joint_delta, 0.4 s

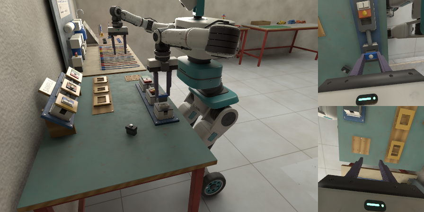R joints 88 71 -66 97 -88 111 -61, 428 -419 188, 0 0 -100, 100 -3 0, 62. L joints 111 51 -102 132 -77 85 -13, 324 183 122, 0 0 -100, -100 3 0, 45. Torso joints 269. Base. Camera 595 950 508, -27 -83 -49, -95 32 -1

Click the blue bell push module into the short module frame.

L495502497501493497499490 B500500500
